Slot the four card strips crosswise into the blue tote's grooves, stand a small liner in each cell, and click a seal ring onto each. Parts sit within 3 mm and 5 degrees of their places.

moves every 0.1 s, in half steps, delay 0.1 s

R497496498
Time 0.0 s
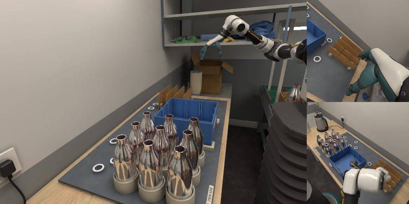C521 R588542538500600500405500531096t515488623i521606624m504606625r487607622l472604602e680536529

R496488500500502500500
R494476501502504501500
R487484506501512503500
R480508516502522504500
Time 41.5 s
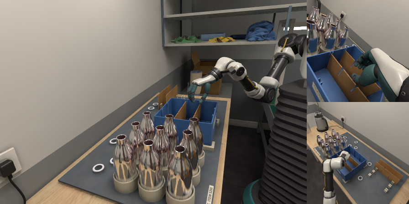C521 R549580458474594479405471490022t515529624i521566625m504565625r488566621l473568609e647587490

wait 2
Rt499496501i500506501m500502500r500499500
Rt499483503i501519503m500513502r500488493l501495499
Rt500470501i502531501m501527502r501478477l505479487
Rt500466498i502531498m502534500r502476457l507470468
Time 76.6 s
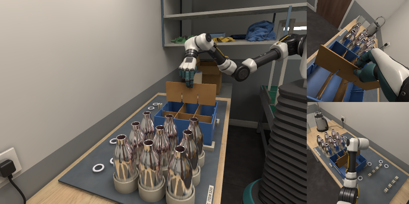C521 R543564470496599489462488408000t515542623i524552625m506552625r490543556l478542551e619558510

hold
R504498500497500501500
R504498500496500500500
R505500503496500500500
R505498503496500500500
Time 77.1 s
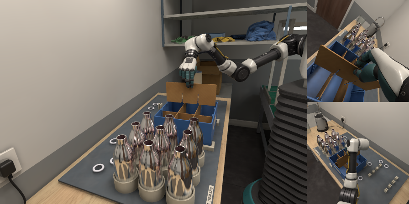C521 R543564470496599488462487409000t515542623i524552625m506552625r490543556l478542551e619559511

R505500503496500500500
R503500502496502500500
R503502499496502500500
R502504501497500498500
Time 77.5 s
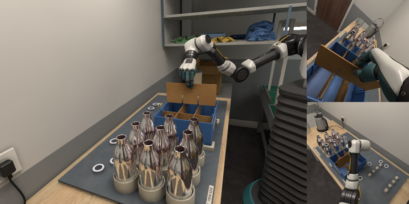C521 R543565471496599485461485409000t515542623i524552625m506552625r490543556l478542551e619560513

R502506501498500496500
R499506502498500496500
R500506500498500499500
R500506500
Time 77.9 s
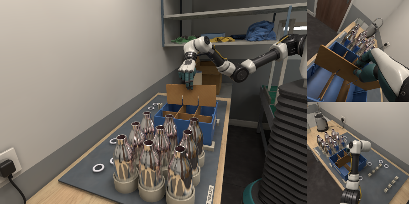C521 R543567471498599483460484410000t515542623i524552625m506552625r490543556l478542551e619561514

R503506499502500504500
R506506499
R509506496501500506500t509549462m497471478
R509506496501500506500
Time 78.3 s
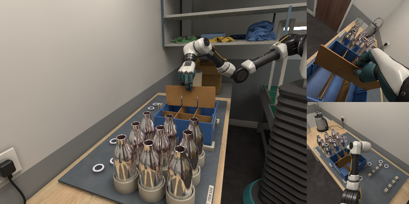C521 R542568471497599483461484409000t515542623i524552625m506552625r490543556l478542551e620562514

hold
hold
hold
R504504498
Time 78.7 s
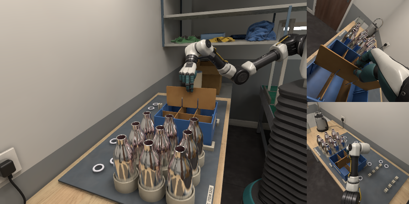C521 R543570471495599484461483409000t515542623i524552625m506552625r490543556l478542551e621564514

R502512497502500501500
R502520497
R504522498
R504528500
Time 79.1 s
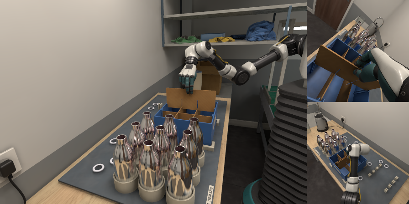C521 R543573470494599485461484409000t515542623i524552625m506552625r490543556l478542551e622565514

R503532499
R503538499
R504546498
R503550499
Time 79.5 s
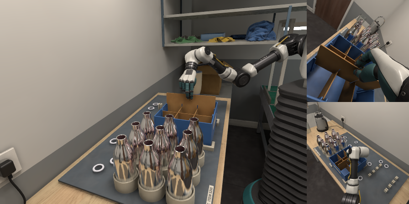C521 R543580470494599485461484409000t515542623i524552625m506552625r490543556l478542551e623568515

R503552499
R503552499
R504550500
R506542499
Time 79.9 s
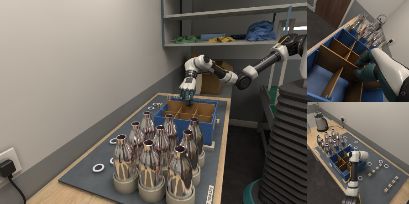C521 R543591470495599485461484409000t515542623i524552625m506552625r490543556l478542551e626573516

R506532499
R504516498
R503504499
hold
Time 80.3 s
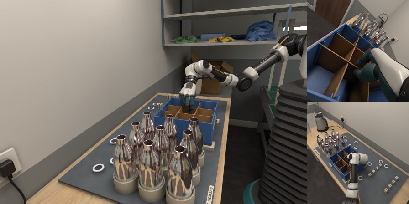C521 R543597470494599485461484409000t515542623i524552625m506552625r490543556l478542551e628575516

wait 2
Rt506540476i494477488m498477485
R503500499t501515494i498492497m499491496
Rt500499500i500501500m500501500
R503496499t500497500i500503500m500503500
R503478499t500496499i500505500m500505500
R503454499t500484499i501517499m500517499r500500503l500499501
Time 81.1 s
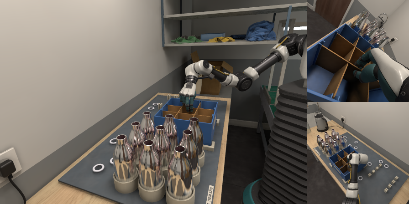C521 R543597470494599485461484409001t515539624i524554625m506554625r490543556l478542551e628575516

R503428499t500476500i500523500m500523500r500499504l501498505
R503416499502504501500t500482501i500517500m500517500r500498507l500499504
R499410497503516499500r500499504l500499503
R495412497503528499500r500501503l500500502
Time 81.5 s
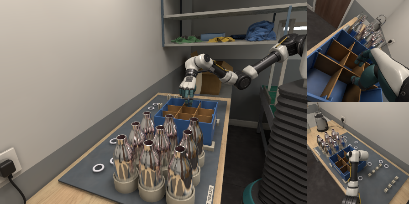C521 R543586471494599485460484410042t515518624i524576625m506576625r490541560l478540555e625572515

R493420496503536499500r500500502
R492430495504540498500r500500502l501500502
R492438495504542498500
R490440496504542498500r500500502l500500502
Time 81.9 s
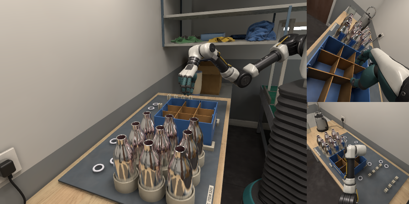C521 R541571470492599488442486420046t515516624i524577625m506577625r490541564l478540557e624568510

R490442496503542499500r500499501
R490444496504542498500r500499501l500500501
R490448496504542498500
R490450496504542498500
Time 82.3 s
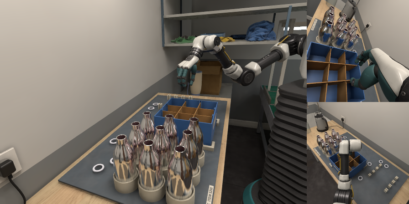C521 R539561470491599493421488440046t515516624i524577625m506577625r490541566l478540559e623563502

R490458496504542498500
R492468497504538498500
R495490497503528499500
R498508496500516500500
